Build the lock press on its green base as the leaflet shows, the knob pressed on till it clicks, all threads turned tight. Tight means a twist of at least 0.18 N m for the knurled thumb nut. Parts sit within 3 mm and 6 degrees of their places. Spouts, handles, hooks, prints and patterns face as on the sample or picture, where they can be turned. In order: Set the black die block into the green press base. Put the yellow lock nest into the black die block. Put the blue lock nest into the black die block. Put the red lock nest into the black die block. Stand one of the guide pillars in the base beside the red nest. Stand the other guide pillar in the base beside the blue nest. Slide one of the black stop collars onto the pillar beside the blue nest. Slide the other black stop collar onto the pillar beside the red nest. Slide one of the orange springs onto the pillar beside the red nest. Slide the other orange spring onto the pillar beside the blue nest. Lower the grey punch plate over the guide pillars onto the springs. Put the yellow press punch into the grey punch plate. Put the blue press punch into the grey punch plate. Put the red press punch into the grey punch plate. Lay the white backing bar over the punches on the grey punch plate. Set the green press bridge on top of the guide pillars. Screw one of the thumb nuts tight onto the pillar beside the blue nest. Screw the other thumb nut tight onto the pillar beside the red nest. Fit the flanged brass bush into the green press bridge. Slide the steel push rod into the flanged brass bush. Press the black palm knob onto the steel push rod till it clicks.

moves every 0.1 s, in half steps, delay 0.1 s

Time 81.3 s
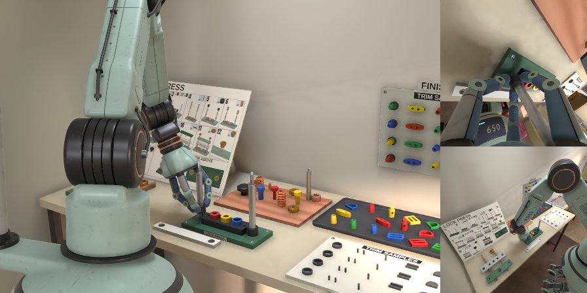C517 R477643574537590477576456451023t500484647i519510648m482511648e452510546

R500518500
R500510500
R500506500
hold
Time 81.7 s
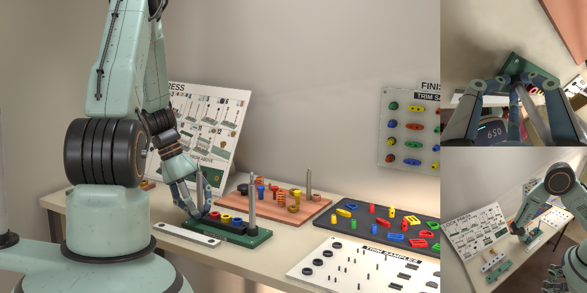C517 R476647574537590477576457451023t500486646i519511648m481511648e453512549

Rt500497501i494499498m506499498
R502502498t500496502
Ri495499498m505499498
R502500498t500499501i498500500m502500500
R502498498t500499500i501501500m499501500
R500496498t500497500i503502500m497502500
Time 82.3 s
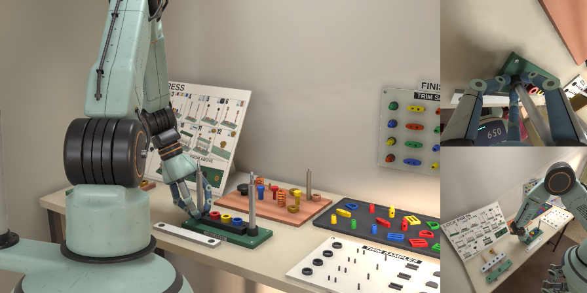C517 R477647574536590477576457451024t500485647i520511648m481512648e453512549

R500488500t500495499i504503499m496503499
R500466500t500490500i505503499m495503499
R500440500t500492500i502501499m498500499
R500414498i500500499
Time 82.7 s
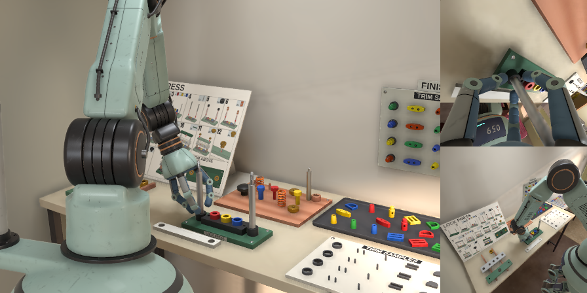C517 R477641574537590477576457451036t500477646i524514647m477514647e453510547

R500398498m501499499
R500388500i499499500m501499500
R502392500
R511402509500502502500i499500500
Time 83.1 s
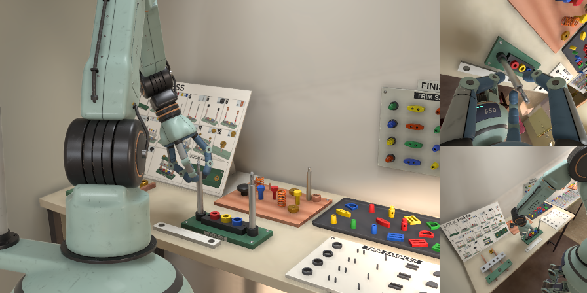C517 R477622574537590478576457451036t500475646i523513647m477513646e451498533

R522424520504506504500
R546472541509510509500
R564526559514512516500
R572552566516512518500
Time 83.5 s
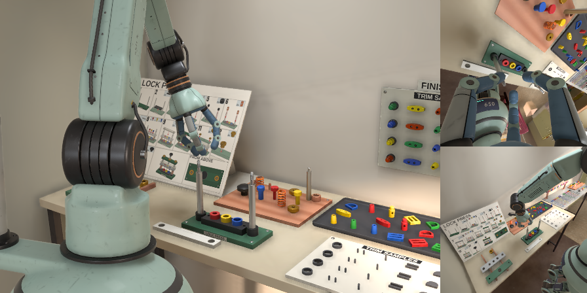C517 R484608580530593481576464445036t500475646i523513647m477513647e453493525

R574554566516512518500
R572554566516514518500
R572554564516514518500
R574556566516514518500
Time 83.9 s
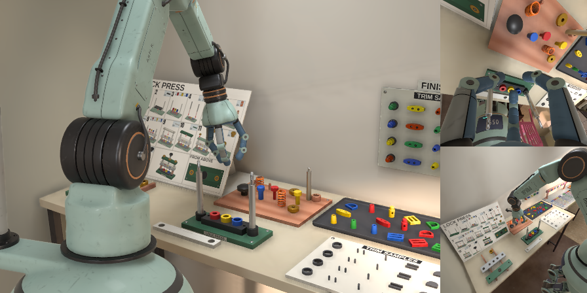C517 R499620595515598489573481434036t500475646i522513647m477513647e464503536

R573556568516514520500
R567554571514512518500
R561548571511510513500
R544538565507506507500
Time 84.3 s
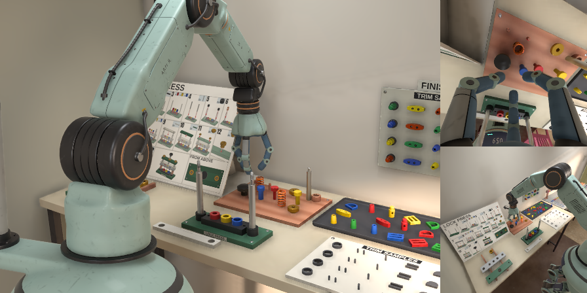C517 R514631610501600498568498426036t500475646i522513647m477513647e477518546

R525526553
R509514531502500500500
hold
hold
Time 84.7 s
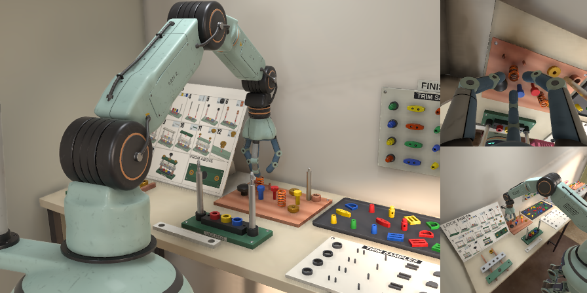C517 R519636619499600500566501425036t500475646i522513647m477513647e483530553

hold
R500520500
R500538502
R500528502
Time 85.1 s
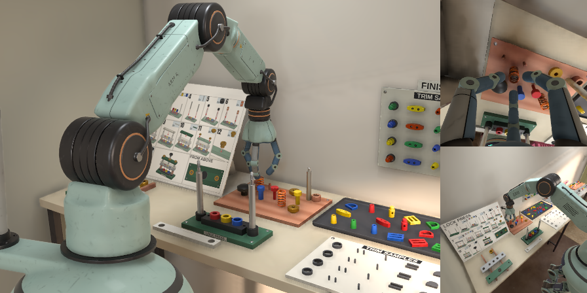C517 R519639619499600500566501425036t500475646i522513647m477513647e483531553

R500510500
R500500500502500498500
hold
R500500500500500500500
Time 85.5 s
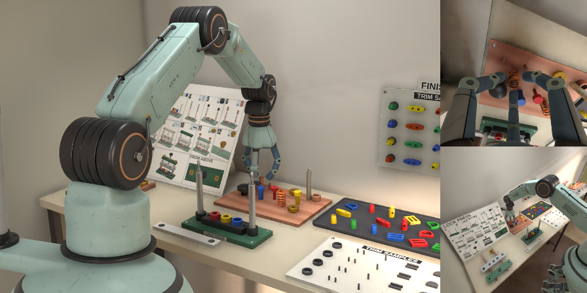C517 R519641620500600501566501425036t500475646i522513647m477513647e483533554

hold
hold
Rt500504500i496497500m505497500
hold
Rt500504500i496497500m505497500
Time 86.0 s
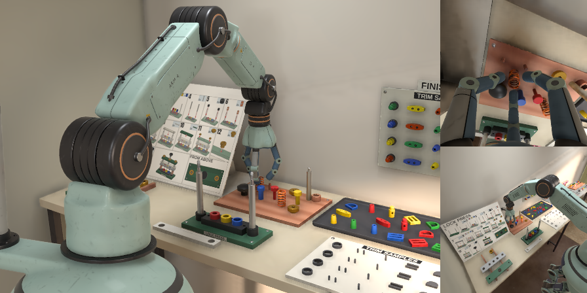C517 R519641619499600501566501425034t500475646i522513647m478512647e483533554

Rt500504501i495497500m505497500
Rt500504501i495498500m505497500
Rt500505500i495498500m505497500
Rt500506500i497499500m503499500
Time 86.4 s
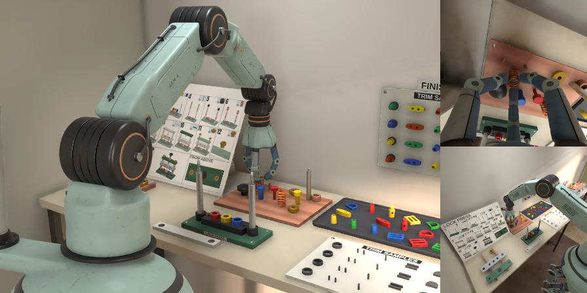C517 R519641619499600501566501425023t500480647i517510647m484509647e483533554

Rt500503499i496498498m504498498
R500500500t500506497i492495495m509495495
Rt500508495i488492493m513492492
Rt500509495
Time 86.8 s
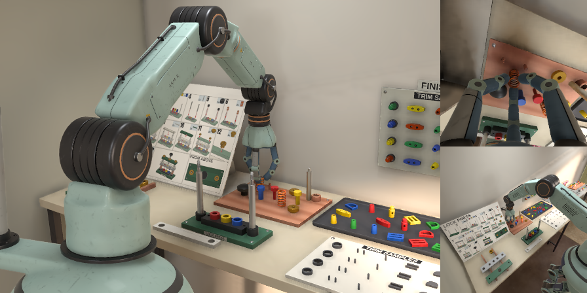C517 R519641619499600501566501425018t500483647i515509647m485508647e483533554

Rm512494494
hold
Ri489494494
hold
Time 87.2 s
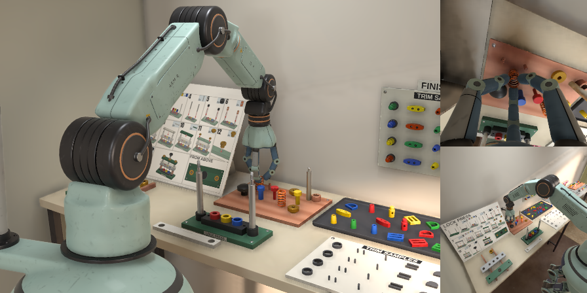C517 R519641619499600501566501425017t500483646i515508646m486508647e483533554

R500496500
R500474500
R496446496
R486424482500498500500
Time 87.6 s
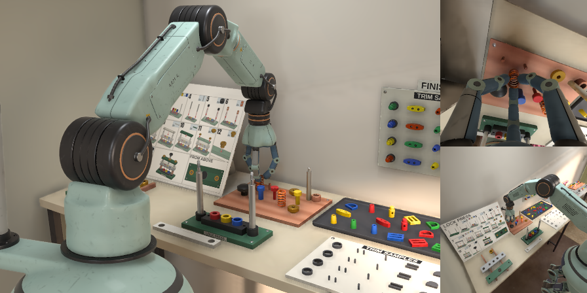C517 R519639619499600501566501425017t500483646i515509646m486508647e483531553

R471418465
R455428449498496500500
R444442436498494500500
R439448429498494502500
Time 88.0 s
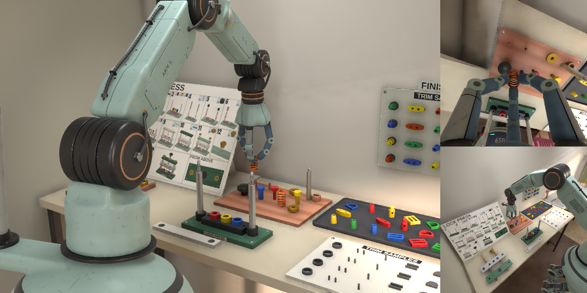C517 R513623613500600501568501426017t500483646i515509646m486508647e478517545

R437450427498494502500
R439452429498494502500
R439454429498494500500
R437452429498492500500
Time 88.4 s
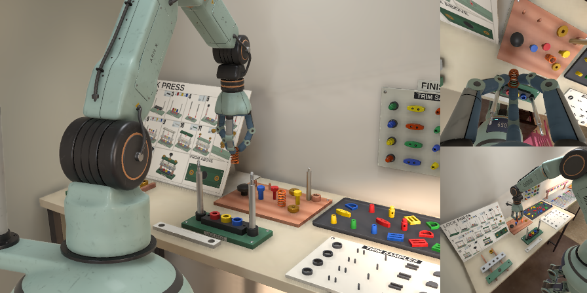C517 R500612597500600501571501429017t500483646i515509646m486508647e468501531

R437450427498492502500
R437452427498494502500
R441458431496494502500
R455478447
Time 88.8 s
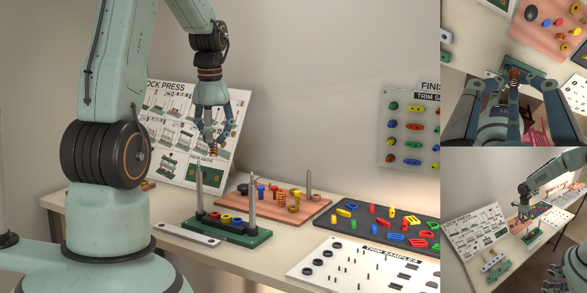C517 R488603584500600500574500433017t500483646i515509646m486508647e459489515

R471502467498498502500
R487508487
R496502498
hold
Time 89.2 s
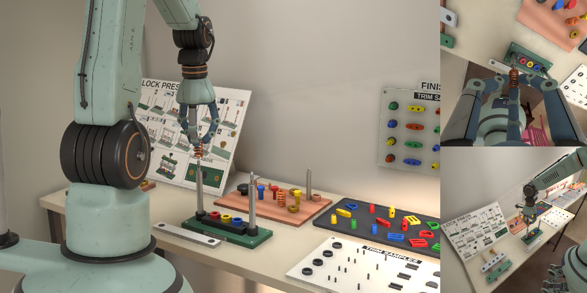C517 R479599573500600499576500435017t500483646i515509646m486508647e455486507

hold
R500504500498500502500
R500510502498498504500
R500520502
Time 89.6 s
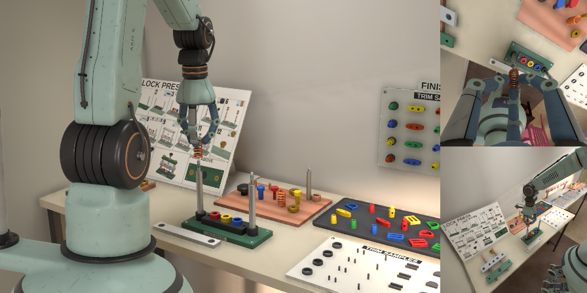C517 R479600573498600498576500435017t500483646i515509646m486508647e455486508

R500530500
R500534500
R500532500
R500522500
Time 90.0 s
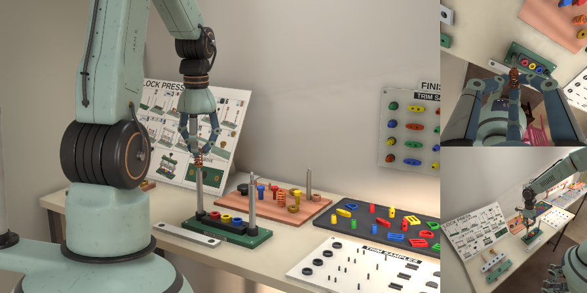C517 R479606574498600498576500435017t500483646i515509646m486508647e456488511

R500512500
R500510500
R500510500
hold
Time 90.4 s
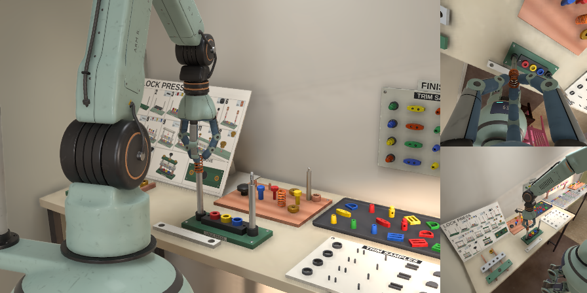C517 R479609574498600498576500435017t500483646i515509646m486508647e457489514

hold
hold
R500510500
R500520500
R500532500
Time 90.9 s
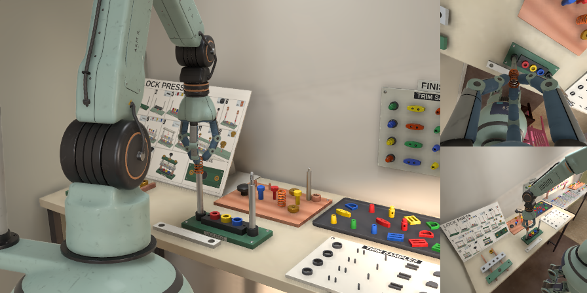C517 R479610574498600498576500435017t500483646i515509646m486508647e458489515

R500540500
R500550500
R500556500
R500558500
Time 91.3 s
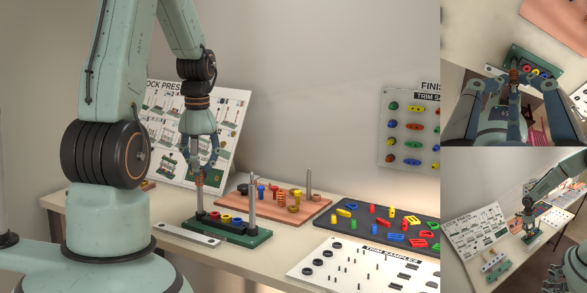C517 R479619573498600498576500435017t500483646i515509646m486508647e460492520

R500554500
R500548500
R500538500
R500524500t500508497m513495494
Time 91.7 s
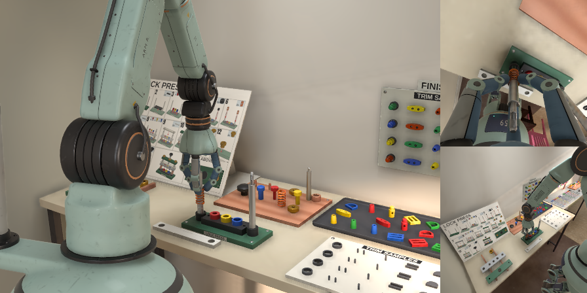C517 R479631573498600498576500435017t500483646i515509646m486508647e463497528

R500514500
hold
R500502500
hold
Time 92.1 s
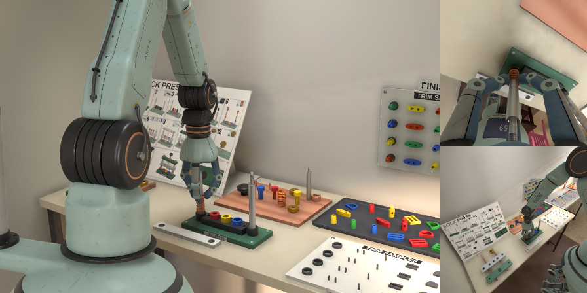C517 R479635573498600498576500435017t500483647i515509646m486508647e464499530

hold
Rt500504498i494497497m506497497
Rt500501500i499500500m501500500
Rt500498500i502501500m498501500
Rt500496500i503502500m497502500
Rt500495500i504502500m496502500
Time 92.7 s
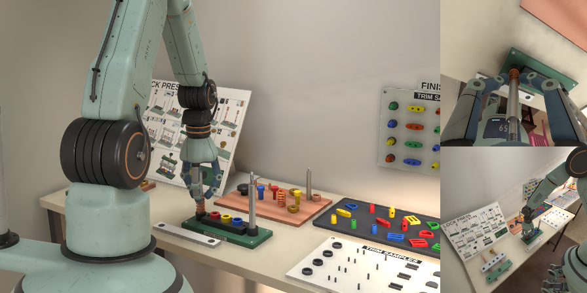C517 R479635573498600498576500435021t500482647i516510647m484509647e464499530

Ri503501500m496502500
Rt500498500
hold
R500486500
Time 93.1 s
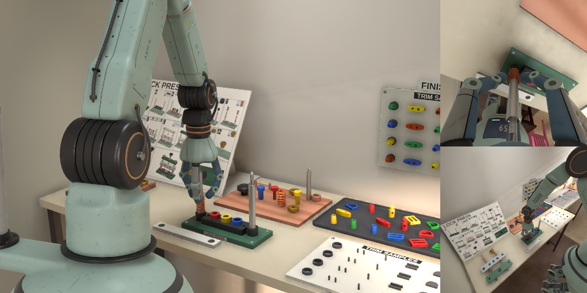C517 R479635573498600498576500435029t500477647i519511647m481511647e464499530

R500462500
R502434500
R504414500
R523424508498494500500
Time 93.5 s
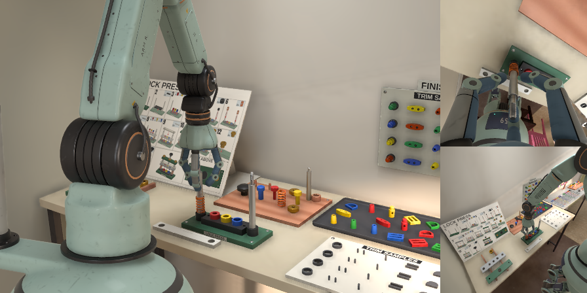C517 R479624573498600498576500435029t500477647i520511647m480512647e461495525

R556458520500484500500
R581494531500476500500
R589522533500472500500
R591534536502472498500
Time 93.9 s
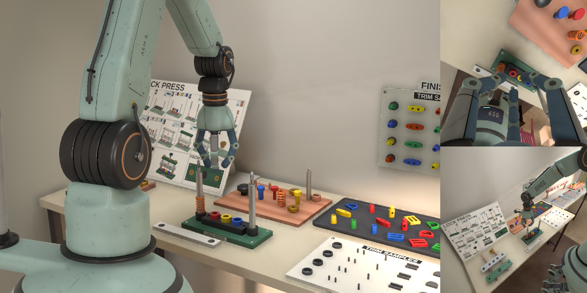C517 R492617578498600498584501446029t500477647i520511647m480512647e463493522

R591536536502472498500
R589536533502472498500
R591538534502472498500
R591536536502472498500
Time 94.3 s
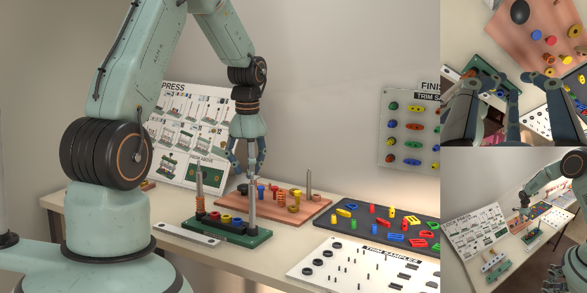C517 R512625586498600499594501465029t500477647i520511647m480512647e475503531

R589536535502472498500
R574536528502478498500
R548536517502486498500
R523530510502492498500
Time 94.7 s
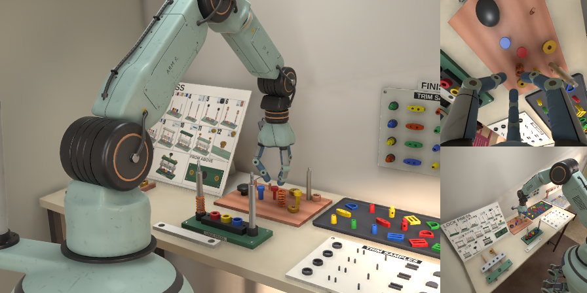C517 R529633592499600500598501483029t500477647i520511647m480512647e486515539

R508514505
R502502500
hold
hold
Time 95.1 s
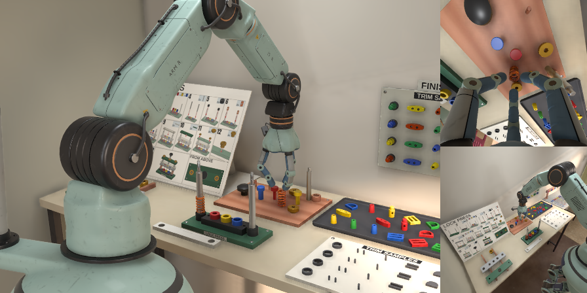C517 R531636593499600500599501485029t500477647i520511647m480512647e488518540

R500520500
R500538500
R500530500
R500510500
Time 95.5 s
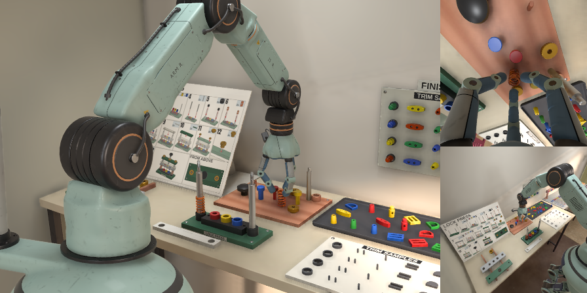C517 R531641593499600500599501485029t500477647i520511647m480512647e489520541

hold
hold
Rt500506500i496498500m505497500
hold
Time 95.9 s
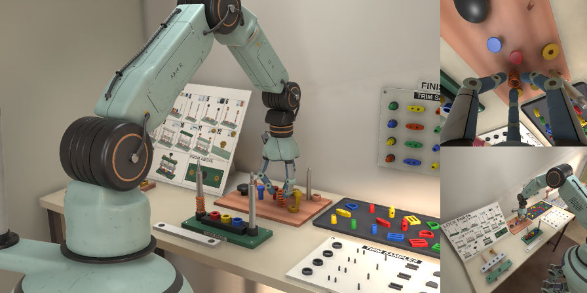C517 R531641593500600500599500485029t500478647i520511647m480512647e490521542

Rt500506500i495498500m505497500
Rt500506500i495498500m506497500
Rt500502499i498499499m503498498
Rt500504498i494496497m507496496
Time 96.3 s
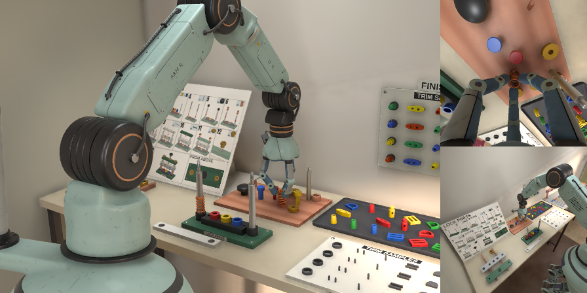C517 R531641593500600500599500485019t500484648i516510647m485509648e490521542

Rt500507495i490494494m510493493
Rt500509496i488494494m512493494
Rt500509496m511493494
hold
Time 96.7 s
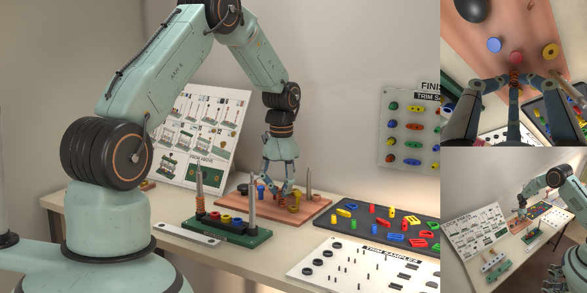C517 R531641593500600500599500485017t500484646i515508646m486508646e490521542

hold
R500474500
R500448500
R498424498
R495410491
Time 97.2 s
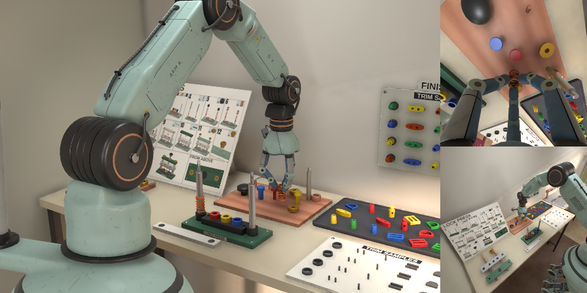C517 R531636593500600501599500485017t500484646i515509646m486508646e488518540

R487406474
R479418454
R470432437
R463446426
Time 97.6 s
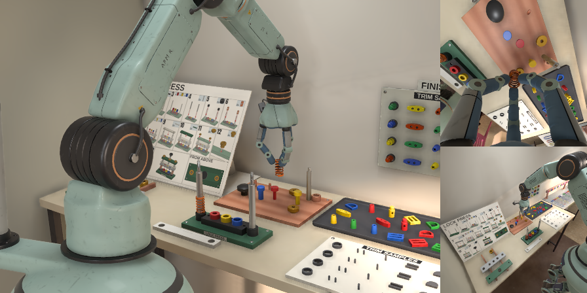C517 R528617587500600501599500485017t500484646i515509646m486508646e482506531

R462452422500500502500
R460454419
R460454421
R462454422
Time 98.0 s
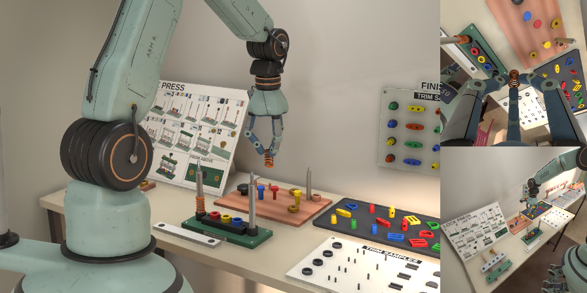C517 R520606571499600502599501485017t500484646i515509646m486508646e472493517

R462454420
R464464424498500504500
R474494445
R487524472
